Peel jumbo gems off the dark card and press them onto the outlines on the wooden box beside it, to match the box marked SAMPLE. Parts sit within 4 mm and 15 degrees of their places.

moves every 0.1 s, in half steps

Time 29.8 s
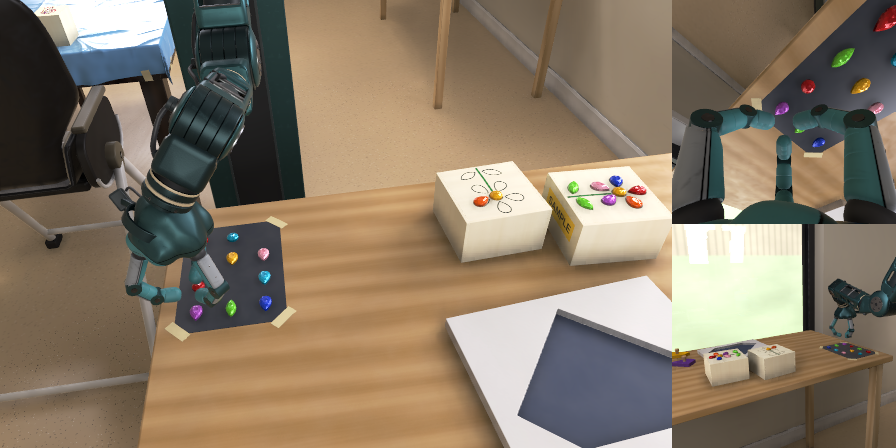C540 R448629365501600500591499542024t500479637i518510637m482510636e458580437

hold
hold
hold
R500510500
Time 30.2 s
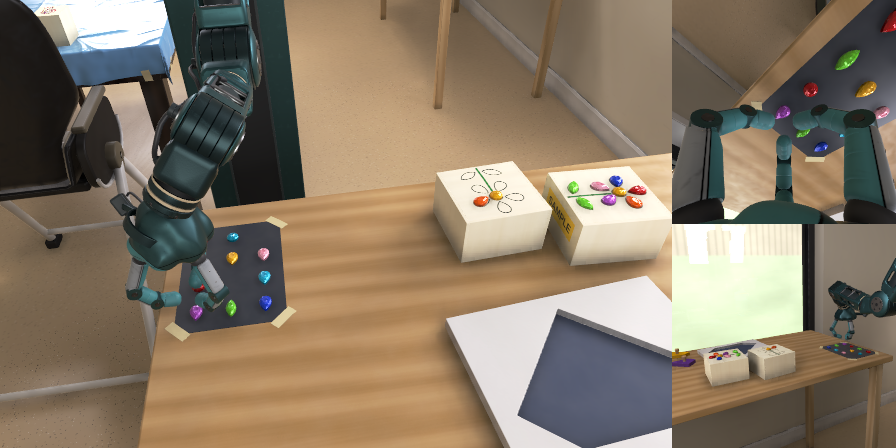C540 R448631365500600499591500542024t500479637i518510637m482510636e457580437

R501522502501496502500
R501528502
R501528502
R500524500500498500500
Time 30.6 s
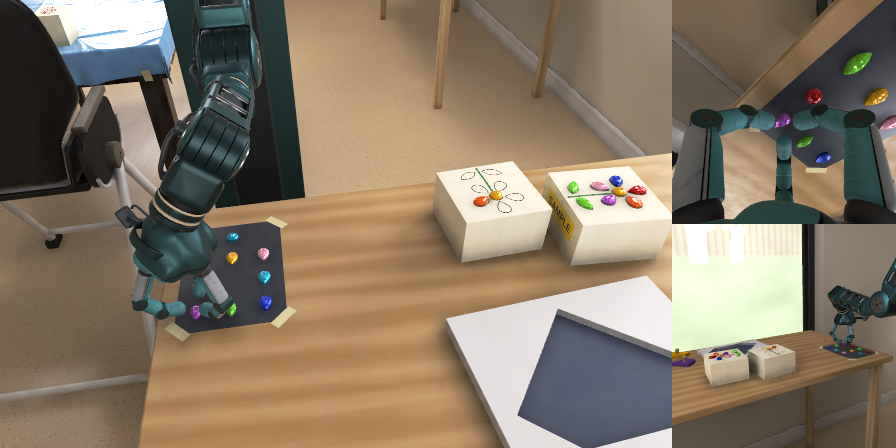C540 R448636365500600500590500544024t500479637i518510637m482510636e458581438

R500520500t500504500i497499500m502499500
R500512500t500506500i496497500m504498500
R500508500
Rt500505500i495497500m504498500
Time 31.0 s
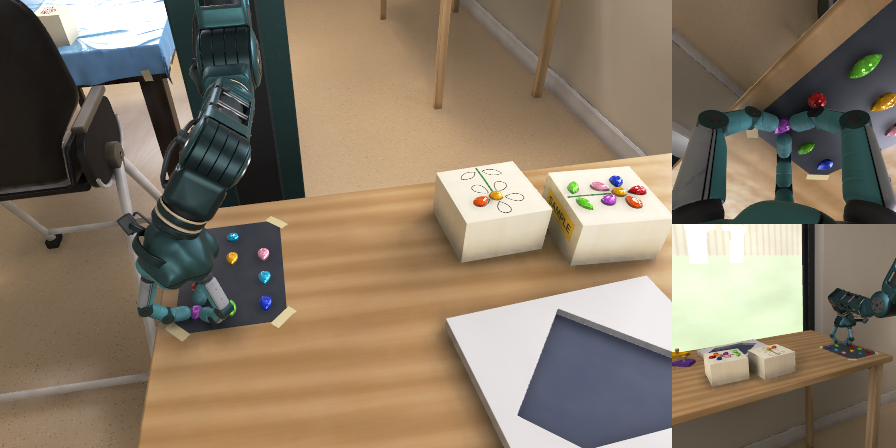C540 R448638365499600500590500544016t500484636i514508636m485508636e458581438

Rt500499500i496497500m504498500
Ri499500500m504498500
Rt500500499i499499499m500500499
Rt500503499i497498498m503498498
Rt500504498i495497497m504498497
hold
R500500500
R500498500
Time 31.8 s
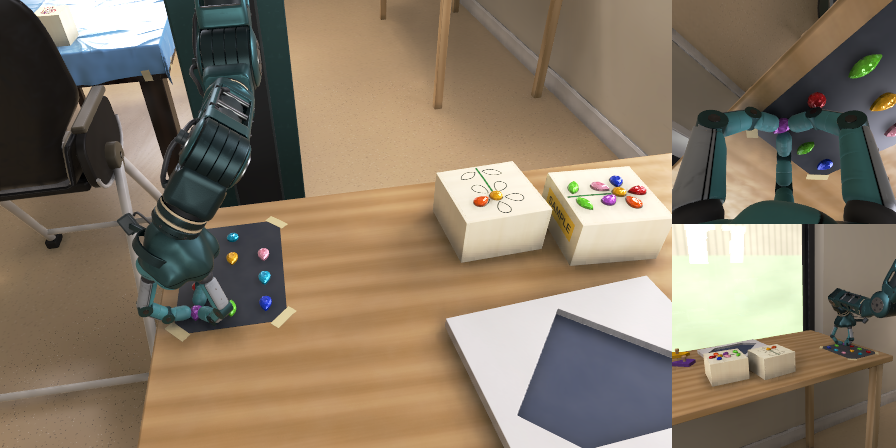C540 R448638365500600500590500544013t500484636i513507636m487507636e458581438

R500496500
R500488500
R503472500t500504498i494497496m506497496
R507452502
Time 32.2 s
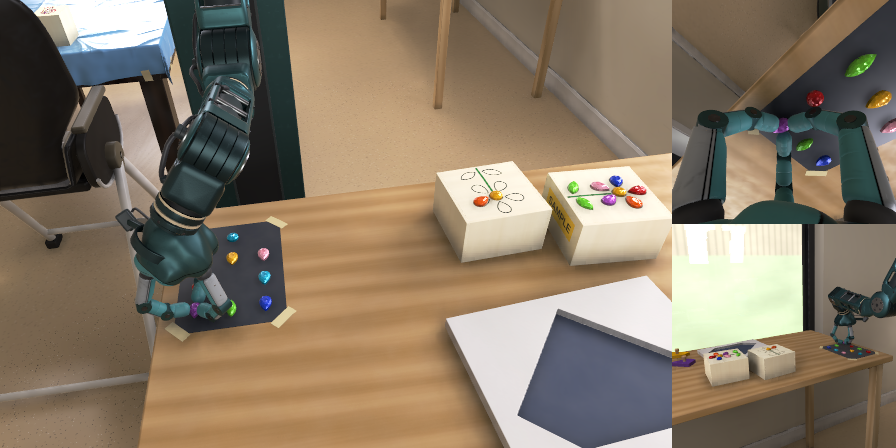C540 R448636365500600500590500544013t500485636i512507636m487507636e458581438

R526432510500496500500
R548422517500490500500
R575428528500484500500
R595440536500480500500
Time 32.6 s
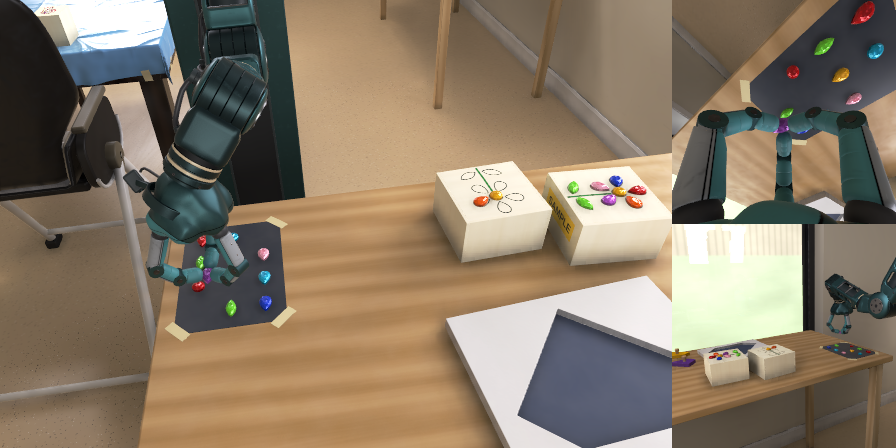C540 R457621368500600499587501550013t500485636i512507636m487507636e461581440

R607454541500478500500
R611466543500476500500
R612476545500476500500
R615480545500476500500
